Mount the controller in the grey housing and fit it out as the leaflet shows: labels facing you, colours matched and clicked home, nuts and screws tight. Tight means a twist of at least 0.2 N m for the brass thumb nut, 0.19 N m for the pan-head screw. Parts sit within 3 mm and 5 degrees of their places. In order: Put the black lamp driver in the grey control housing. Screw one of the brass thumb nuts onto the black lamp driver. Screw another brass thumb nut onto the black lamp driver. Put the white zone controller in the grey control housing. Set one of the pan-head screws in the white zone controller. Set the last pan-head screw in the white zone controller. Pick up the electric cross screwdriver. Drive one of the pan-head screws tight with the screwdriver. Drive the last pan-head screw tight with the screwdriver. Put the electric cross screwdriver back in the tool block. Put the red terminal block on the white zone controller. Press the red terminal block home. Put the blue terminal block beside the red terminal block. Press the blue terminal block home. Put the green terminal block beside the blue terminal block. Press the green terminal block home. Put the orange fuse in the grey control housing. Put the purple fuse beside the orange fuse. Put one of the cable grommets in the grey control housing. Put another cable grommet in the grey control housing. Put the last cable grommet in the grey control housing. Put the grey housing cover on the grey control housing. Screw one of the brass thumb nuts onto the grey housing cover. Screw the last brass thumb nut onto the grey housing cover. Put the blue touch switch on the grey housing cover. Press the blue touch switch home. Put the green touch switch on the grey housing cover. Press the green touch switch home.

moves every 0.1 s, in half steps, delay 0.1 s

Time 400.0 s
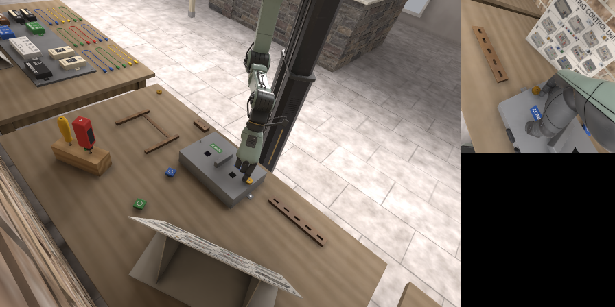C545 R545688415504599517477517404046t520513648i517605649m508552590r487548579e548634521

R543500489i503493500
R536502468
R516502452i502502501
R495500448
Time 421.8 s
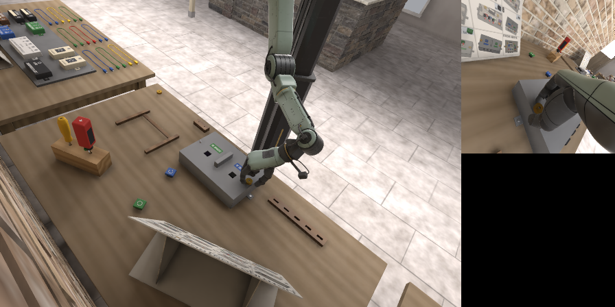C545 R547690400490599500401490505018t520530649i520582650m508553589r487549579e563618484

R491430506t499497500i499503500
R474428520
R454438534500498498500t500498500
R436450544500496498500
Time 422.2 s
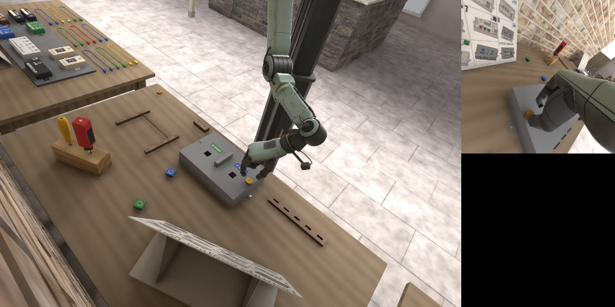C545 R544679402490600500401490505021t519528649i520584650m508553590r487549579e561621488

R421464553502496500500
R415478561502496500500
R413486563502494500500
R411492564502494500500
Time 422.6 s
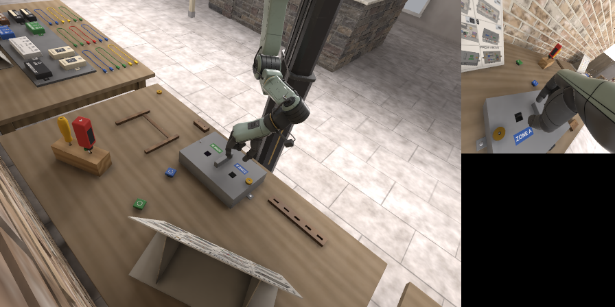C545 R529670413492600500400492501022t519528649i520585650m508553590r487549579e553629502

R411496564500496500500
R411498564500496500500
R411500564500496502500
R413500563500494502500
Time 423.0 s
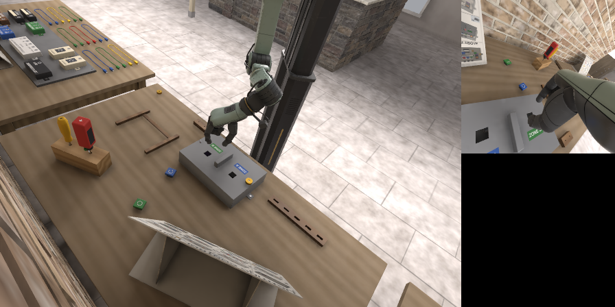C545 R509669427494600500400494497022t519528649i520585650m508553590r487549579e547633517

R413500563502494500500
R411500564502496500500
R413500563500496500500
R416500567500496500500
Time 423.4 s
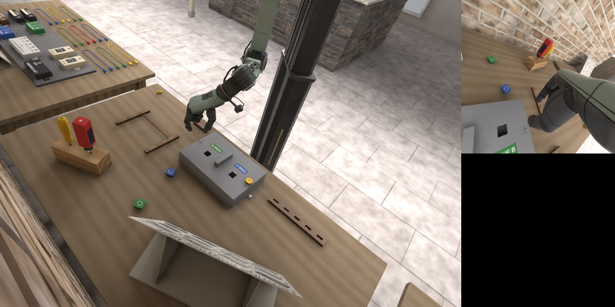C545 R490669442495600500400495492022t519528649i520585650m508553590r487549579e545635528

R421500572500494502500
R427500579500494502500
R434500585500496500500
R443500590500496500500
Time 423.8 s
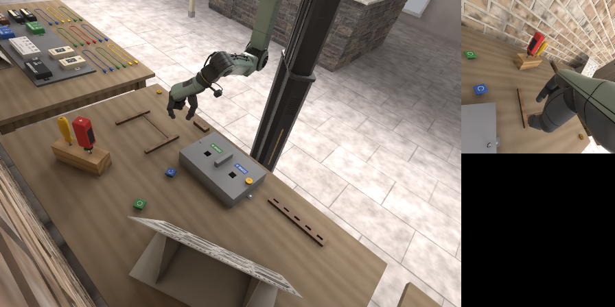C545 R472669458496600500401496488022t519528649i520585650m508553590r487549579e547636537

R450500594500494502500
R455502597502496502500
R461500596502496500500
R463500594500496500500
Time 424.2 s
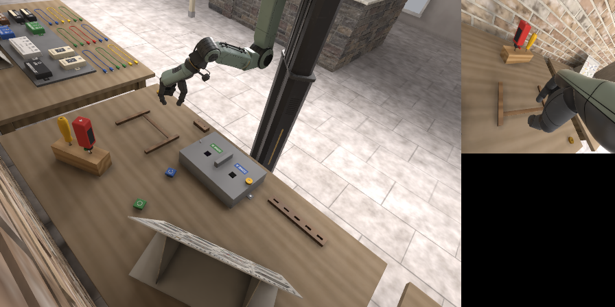C545 R461669479497600500401497484022t519528649i520585650m508553590r487549579e553636544

R464500591500496500500
R464500591502496500500
R464502591502496500500
R464502591502496500500
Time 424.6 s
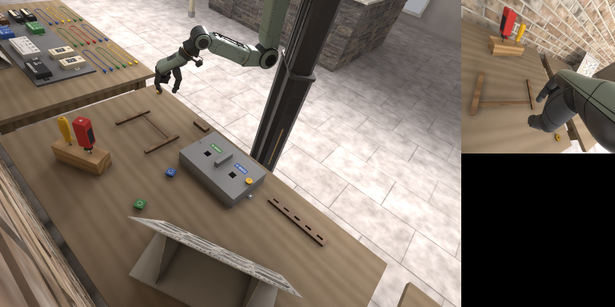C545 R453669500498600499402498480022t519528649i520585650m508553590r487549579e558635544

R464504589502496500500
R464506589502496500500
R465512593502496500500
R463522596502496500500
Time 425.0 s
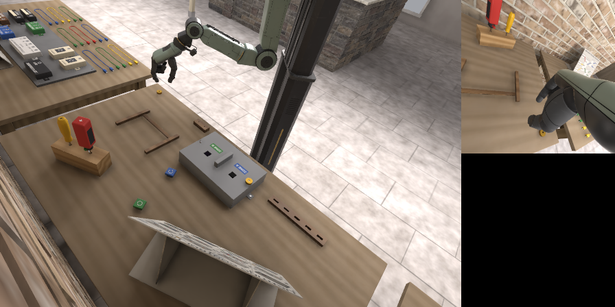C545 R445670520499600499403499476022t519528649i520585650m508553590r487549579e557636541

R464536591502496500500
R467550585502496500500
R475568565
R482582543502498500500
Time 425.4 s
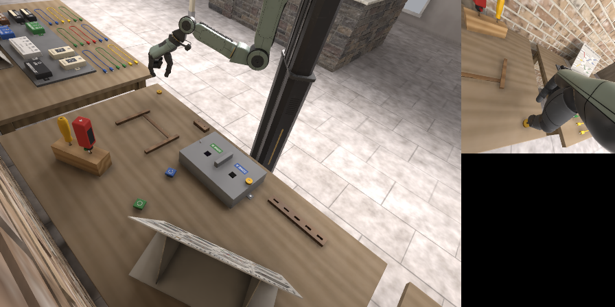C545 R438678540500600499404500472022t519528649i520585650m508553590r487549579e549636540

R492578522
R497560507
R500534498
R502512498
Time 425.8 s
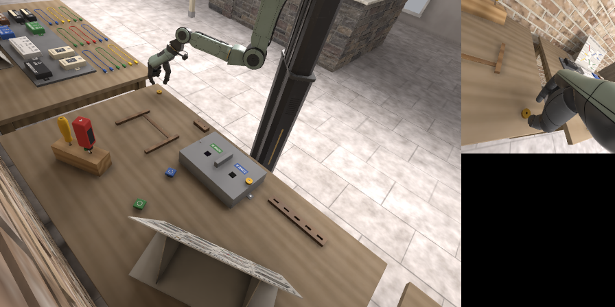C545 R435694547501600499404500471022t519528649i520585650m508553590r487549579e546636540

hold
hold
hold
hold
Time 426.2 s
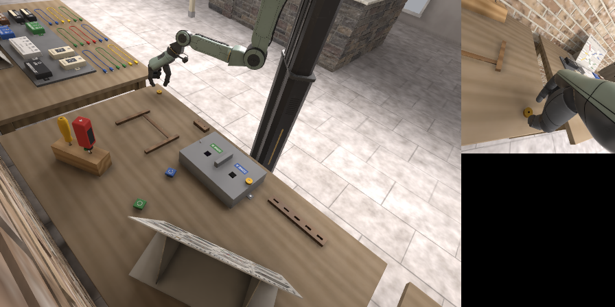C545 R435696547500600500404500471022t519528649i520585650m508553590r487549579e547636540

hold
hold
hold
R498498502
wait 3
R498518500
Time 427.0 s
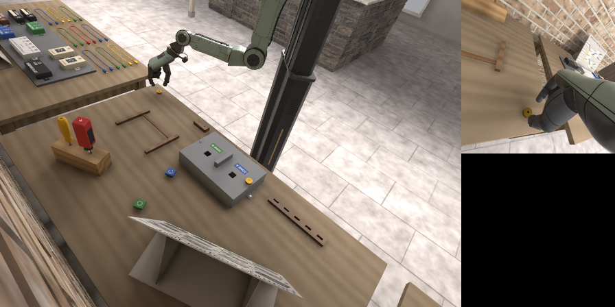C545 R435695547500600500404500471022t519528649i520585650m508553590r487549579e546636540

R498536500
R498538500
R498532500
R500526500
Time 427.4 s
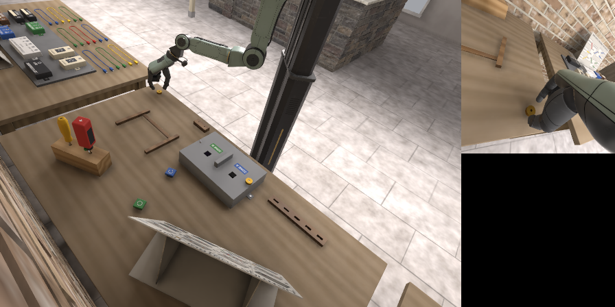C545 R435701547500600500404500471022t519528649i520585650m508553590r487549579e545636540

R502518500
R502510500
hold
R500500500
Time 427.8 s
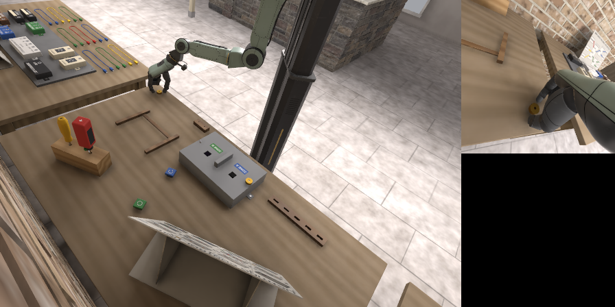C545 R435705547500600500404500471022t519528649i520585650m508553590r487549579e545636540

hold
Rt500503500i500498500
Rt500507500i501494500
hold
Rt500506500i501494500
Rt500505500i500494500
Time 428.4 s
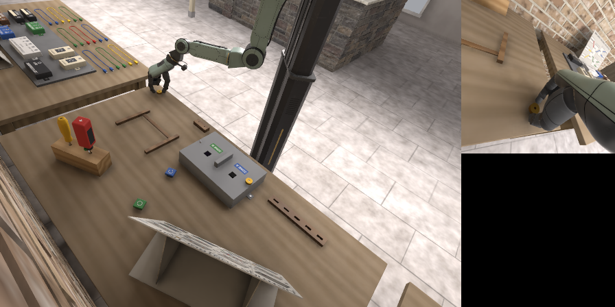C545 R435705547500600500404500471014t519533649i521580650m508553590r487549579e545636540

Rt500505500i500495500
Rt500502499i500498499
Rt501507498i501493498m500500498r500500499
Rt501512496i502489496m500500496r500500496
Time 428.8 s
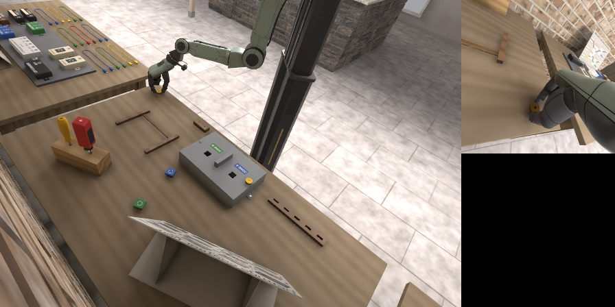C545 R435705547500600500404500471010t519535649i521577651m508553590r487549579e545636540

Rt501513496i502487496
Rt501513496m500500496r500500496
Rm500500496r500500497
Rm500500496r500500497
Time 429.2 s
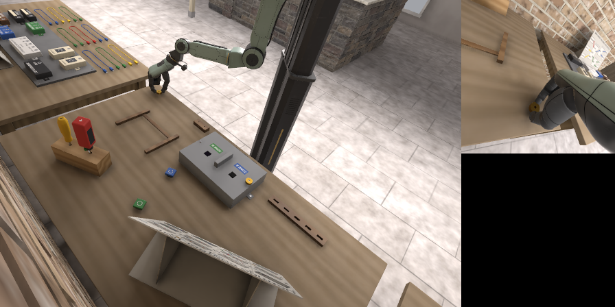C545 R435706547500600500404500471009t520537648i521576650m508553586r487549575e545636540

Rm500500496r500501497
hold
R502496498m500500496r500501497
R506476482500494500500
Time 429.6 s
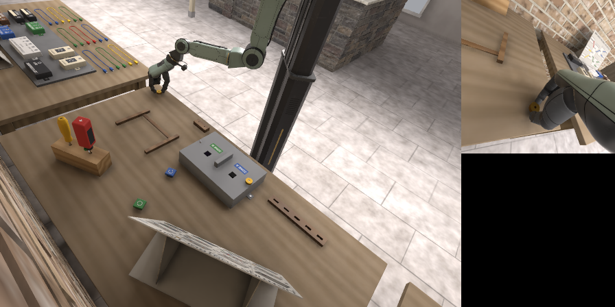C545 R435706547500600500404500471009t520537648i521576650m508553581r487550572e545636540

R515454462500486500500m500500497r500501497
R524450438500478500500m500501497
R530454418500474500500
R532462409500470498500
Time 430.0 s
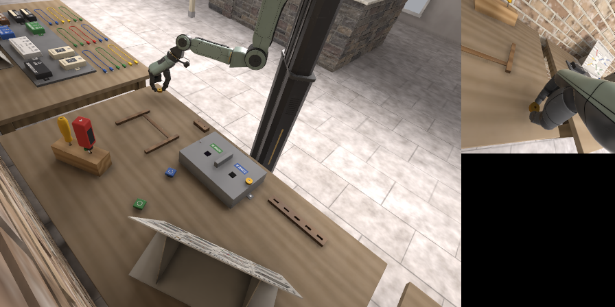C545 R438697539500600500407500462009t520537648i521576650m508553577r487551568e549636540

R532466409500468498500
R532468409498468498500
R534468409498468498500
R536466409498468498500
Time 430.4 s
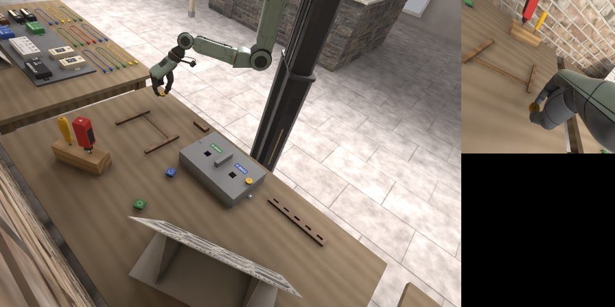C545 R445689519500600501419501442009t520537648i521576650m508554575r487551568e552636540

R536466409498470498500
R538468410498468498500
R543468411498468498500
R549466414498468498500
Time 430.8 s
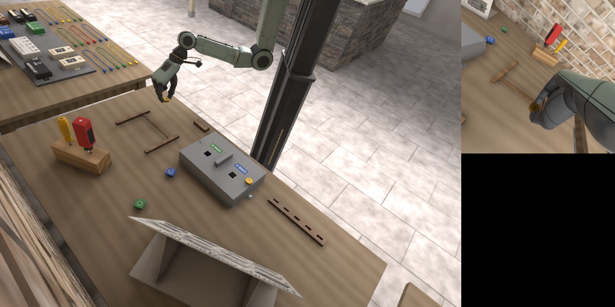C545 R453682499500600501435501424009t520537648i521576650m508554575r487551568e552636540

R554466419498468498500
R560468424496468499500
R567468429498468498500
R569468430498468498500
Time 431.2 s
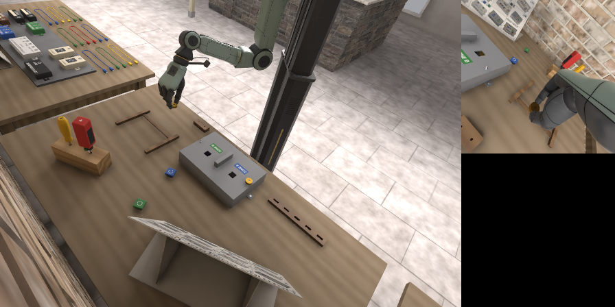C545 R464675481500600501455501411009t520537648i521576650m508554575r487551568e552636541

R567468429498468498500
R567468429498468498500
R569468428498470498500
R567468431498470498500
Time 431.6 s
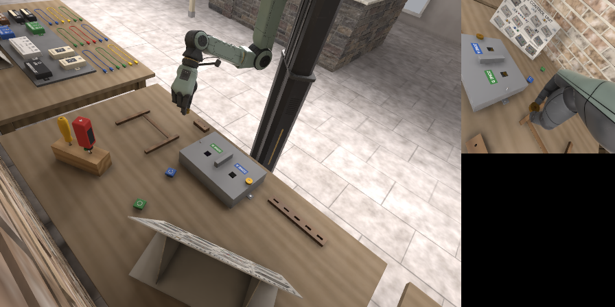C545 R480668465499600501478501402009t520537648i521576650m508554575r487551568e550636541

R562468436500470498500
R552476446499476496500
R536482460497482496500
R520490477
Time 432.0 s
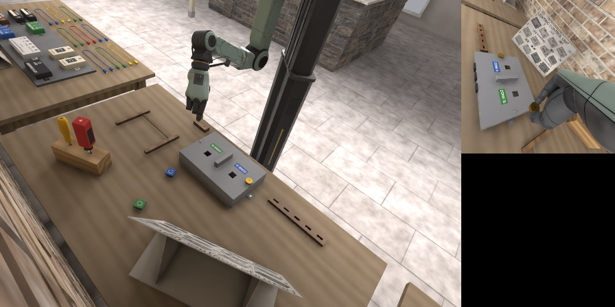C545 R493661451499600501499501400009t520537648i521576650m508554575r487551568e546636537

hold
hold
hold
R500504500
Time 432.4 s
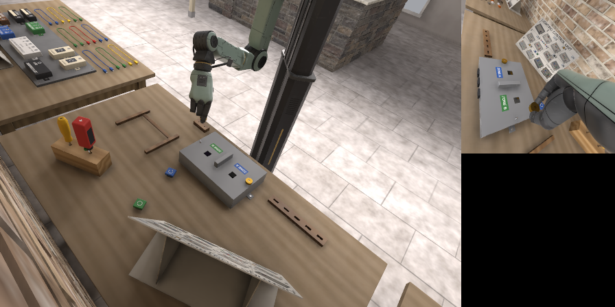C545 R495660448500600500503500400009t520537648i521576650m508554575r487551568e545636536

R500514500e500514500
R500530500e500532498
R500542500e500542500
R500550500e502542502
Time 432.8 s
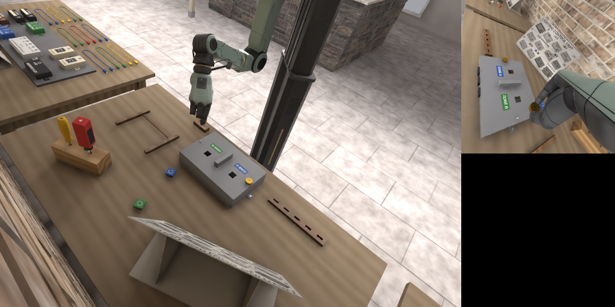C545 R496664448500600500503500400009t520537648i521576650m508554575r487551568e545639536

R500548500e502540502
R500540500e500540500
R500538500e500540498
R500540500e500540500
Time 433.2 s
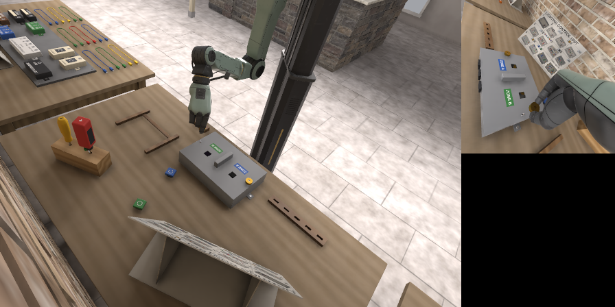C545 R496674448500600500503500400009t520537648i521576650m508554575r487551568e545648536

R500540500e500540500
R500538500e500540498
R500528500e497540496
R500514500e495528495
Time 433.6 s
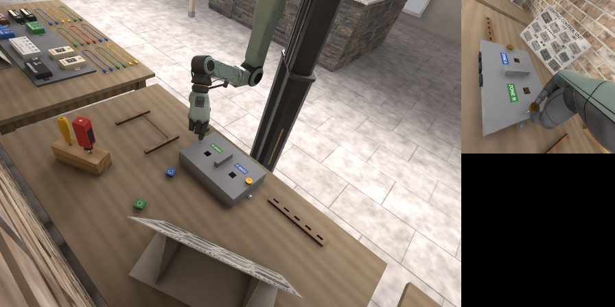C545 R496684448500600500502500400009t520537648i521576650m508554575r487551568e545657536

hold
hold
hold
hold
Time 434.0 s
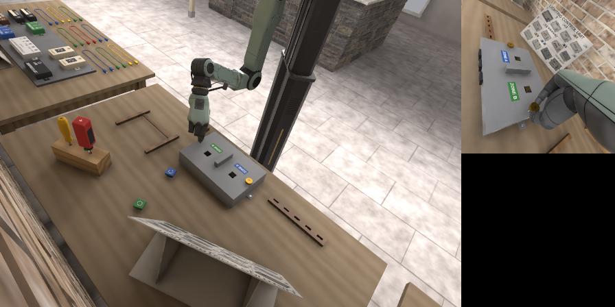C545 R495685448500600500503500400009t520537648i521576650m508554575r487551568e544661536

hold
R500502500500498502500
hold
hold
hold
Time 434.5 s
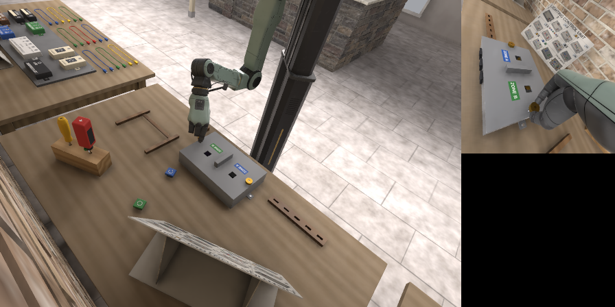C545 R495685448499600500503500400009t520537648i521576650m508554575r487551568e545661536

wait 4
R500502500502500498500
R498504500501500496500
R498508500499500496500
R498510500
R500510502500500498500
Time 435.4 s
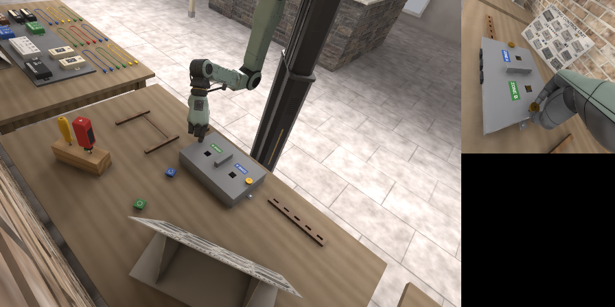C545 R495686448502600500503500400009t520537648i521576650m508554575r487551568e544661535

R500510502
R500512500
R500512500
R500508500
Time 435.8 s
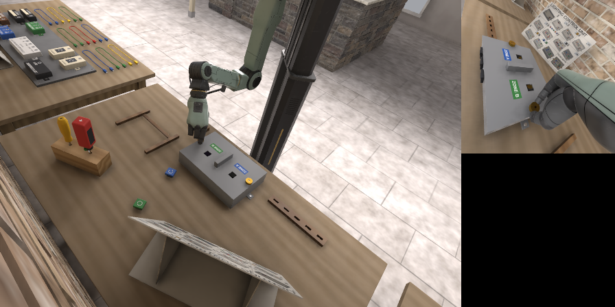C545 R495689448503600500504500400009t520537648i521576650m508554575r487551568e544661536

R500506502
R500500500
Rt500511498i502487497r500501499
hold
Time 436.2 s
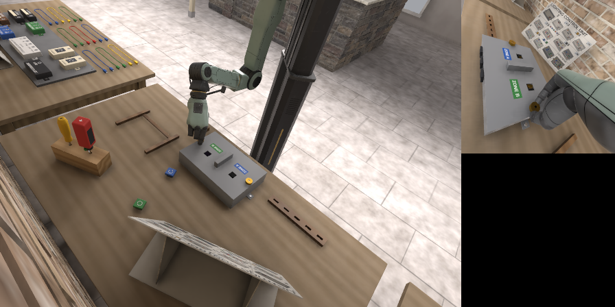C545 R495689448503600500503500400009t520537648i521576650m508554575r487551568e545661536

hold
hold
hold
R500502502t501510497i502489497
R500502502502500502500t500504499i501495499
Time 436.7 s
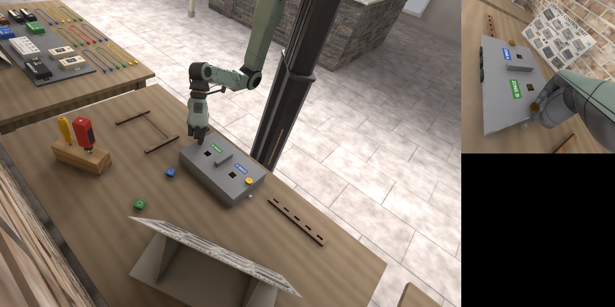C545 R495689448503600500503500400009t519537649i521576650m508554575r487552567e545661536

R502502502506500501500t500499500i499500500
R502502502511500502500i500501500
R503500504513500501500t500499500
R505498505513500501500t500499500i500500499
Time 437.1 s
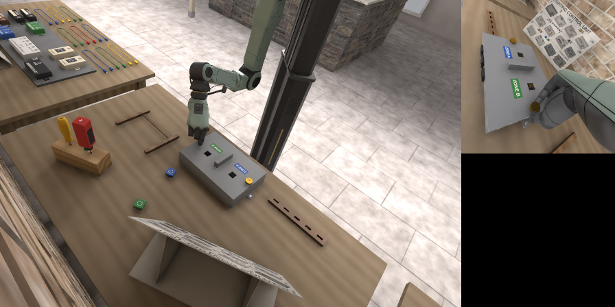C545 R496689448501600505503505400011t519536649i520579651m508554575r487552567e544661535

R503496505513500503500t500497500i500500499
R501496506513500503500t500493500i499502499m500499503r500499502
R499496506511500502500t501490500i500505499m500498508r500497507
R500496508508500500500t501489500i500508499m500499510r500497508
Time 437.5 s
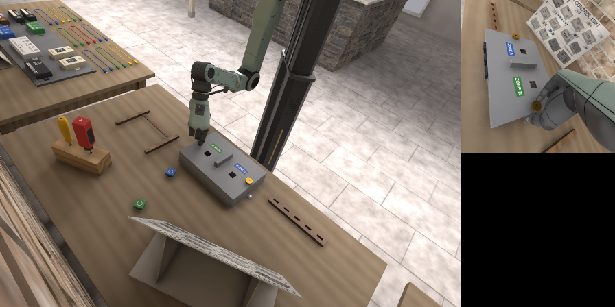C545 R496689450500599515503515401019t519532649i519586650m508553577r487551568e542661532

R500496508t500489500i500510499m500499508r500498508
R498496509t500489500i500512499m500500506r500500506
R484498522t500490500i500509500m500500504r500500504
R473498534t500494500i500503501
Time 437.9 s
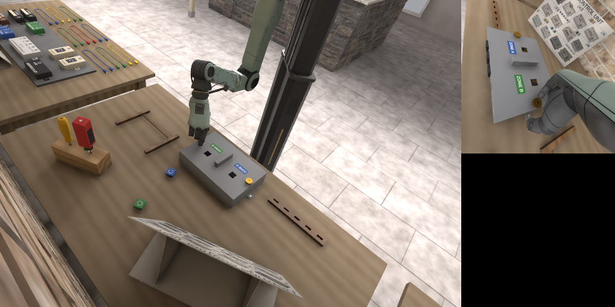C545 R496688452500598517503517402038t519518649i519599649m508552587r487549578e541661531

R479500545i500498501
R494500550
R515502542i501492500
R534502524i502492500
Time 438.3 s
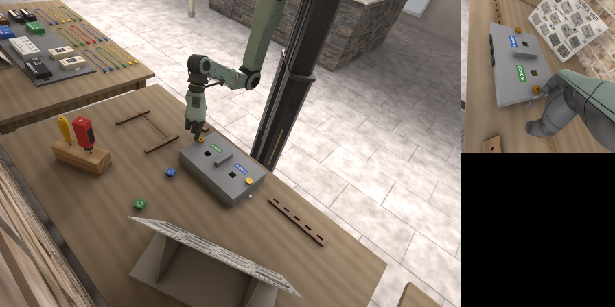C545 R492688461500599517502517401044t519514649i518602650m508552589r487548579e543661535

R543502499i502495500
R540502477i502499501
R524500458502498500500i501502501
R506500450i501505501
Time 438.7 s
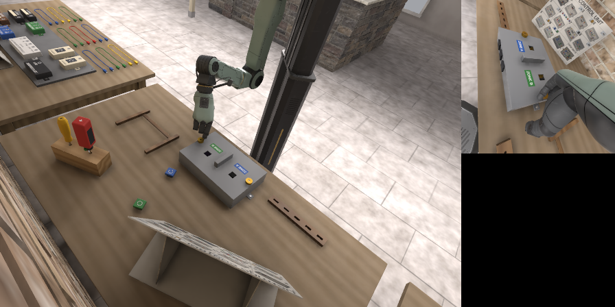C545 R500688460499598517503517402039t519513649i520591650m508552589r487548579e547661539

R484500463i499509500
R466500483i499509500
R458500503i498507500
R461500518i497501500
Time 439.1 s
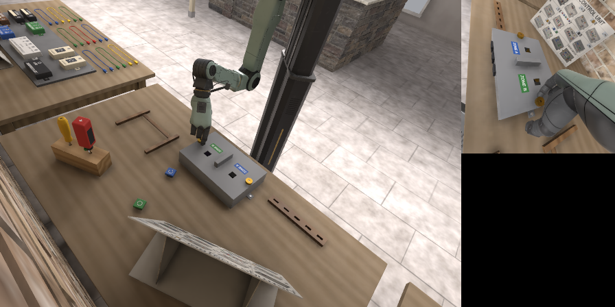C545 R496688454500598518504518402044t519514649i521602650m508552589r487548579e543661533

R475502536
R494502548i499494499
R515500542i500492500
R532500524i502491500
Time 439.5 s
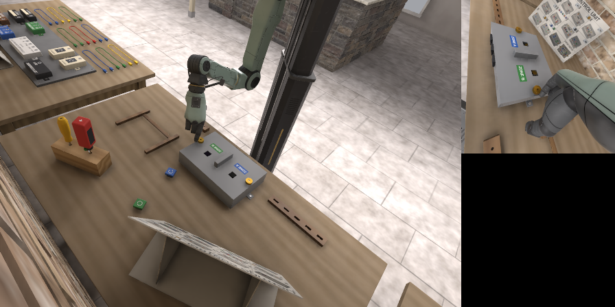C545 R492688461500599517503517402045t519514649i517604649m508552589r487548579e543661535

R543502501i502494500
R541502479
R526502460
R506502450i501505501
